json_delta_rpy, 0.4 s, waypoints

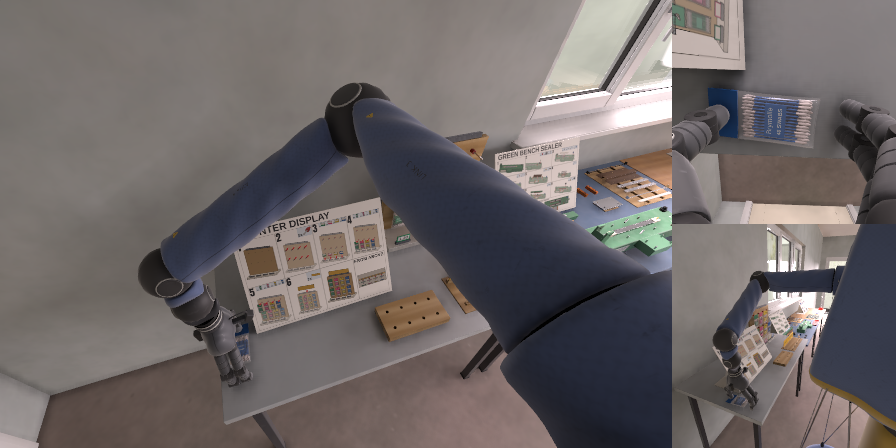R 483 220 805, 3 -12 -99, -97 -23 0, 115, tips 0 -70 176, 15 68 178, -15 68 178. Base. Camera 138 -7 1597, 71 -6 -70, -8 -100 0

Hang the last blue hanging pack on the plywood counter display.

{"arm": {"position": {"x": -2.1, "y": 1.9, "z": 18.1}, "rotation": {"roll": -0.2, "pitch": 0.2, "yaw": 0.0}, "grip": 0.75, "thumb": {"thumb_x": 0.0, "thumb_y": 0.3, "thumb_z": 0.0}, "index": {"index_x": 0.0, "index_y": -0.3, "index_z": 0.0}, "middle": {"middle_x": 0.0, "middle_y": -0.3, "middle_z": 0.1}}, "base": {"forward": 0.1, "left": 0.0, "turn_left": 0.0}}
